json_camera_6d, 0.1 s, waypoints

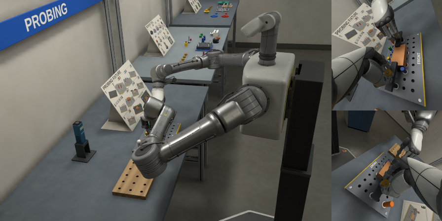R -25 26 1818, 6 87 49, -14 50 -86, 20, tips 16 32 134, 26 69 135, 7 68 134, -11 43 66. L -71 113 1667, 5 88 47, 37 42 -83, 19, tips 16 -32 134, 26 -67 135, 7 -67 134, -11 -44 66. Base. Camera 1000, -5 -87 -48
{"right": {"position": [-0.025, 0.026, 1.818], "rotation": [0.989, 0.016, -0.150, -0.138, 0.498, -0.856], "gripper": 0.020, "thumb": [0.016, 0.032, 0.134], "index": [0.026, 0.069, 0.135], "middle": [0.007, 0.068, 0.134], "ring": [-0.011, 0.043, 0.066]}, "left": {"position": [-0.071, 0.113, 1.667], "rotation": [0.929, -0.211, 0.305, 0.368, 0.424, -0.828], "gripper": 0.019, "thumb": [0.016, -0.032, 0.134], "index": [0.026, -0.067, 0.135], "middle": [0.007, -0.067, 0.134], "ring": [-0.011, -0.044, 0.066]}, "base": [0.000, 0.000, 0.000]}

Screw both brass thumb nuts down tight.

{"right": {"position": [-0.023, 0.026, 1.817], "rotation": [0.690, 0.323, -0.648, -0.722, 0.371, -0.584], "gripper": 0.006, "thumb": [0.016, 0.046, 0.130], "index": [0.025, 0.065, 0.133], "middle": [0.007, 0.064, 0.133], "ring": [-0.011, 0.045, 0.062]}, "left": {"position": [-0.071, 0.113, 1.666], "rotation": [0.959, 0.093, -0.267, -0.279, 0.470, -0.837], "gripper": 0.004, "thumb": [0.016, -0.045, 0.130], "index": [0.025, -0.061, 0.133], "middle": [0.007, -0.063, 0.133], "ring": [-0.011, -0.045, 0.063]}, "base": [0.000, 0.000, 0.000]}
